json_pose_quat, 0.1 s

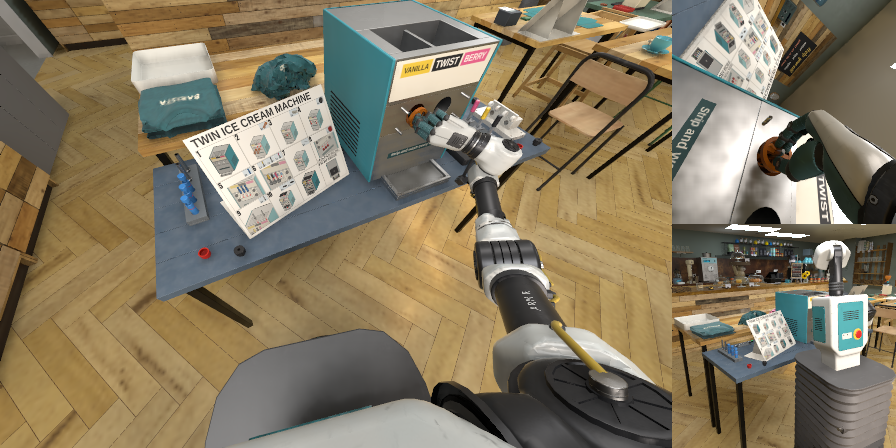R 665 -384 960, 97 24 0, -23 94 26, 12, tips 15 34 124, 24 60 125, 7 60 125, -10 40 66, -21 39 60. Base. Head -12 48. Camera 134 -21 1316, 54 -13 -83, -20 -98 2
{"arm": {"position": [0.665, -0.384, 0.960], "rotation": [0.686, 0.009, 0.706, 0.177], "gripper": 0.012, "thumb": [0.015, 0.034, 0.124], "index": [0.024, 0.060, 0.125], "middle": [0.007, 0.060, 0.125], "ring": [-0.010, 0.040, 0.066], "little": [-0.021, 0.039, 0.060]}, "base": [0.000, 0.000, 0.000], "head": [-0.203, 0.844]}

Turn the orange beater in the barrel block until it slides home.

{"arm": {"position": [0.672, -0.382, 0.960], "thumb": [0.015, 0.033, 0.125], "middle": [0.006, 0.061, 0.126], "little": [-0.021, 0.039, 0.059]}}
